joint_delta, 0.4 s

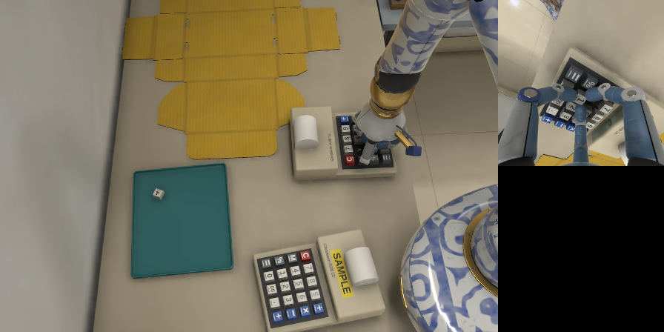R joints 52 37 -10 132 31 12 -91, 216 -288 37, 0 0 -100, 100 1 0, 17, tips 0 -16 132, 14 8 133, -15 8 132. Torso joints 592. Base. Camera 454 247 974, 2 -48 -88, -100 4 -4

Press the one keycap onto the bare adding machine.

R501501501500500500500505t500497500i502501500m498501500 B500500500
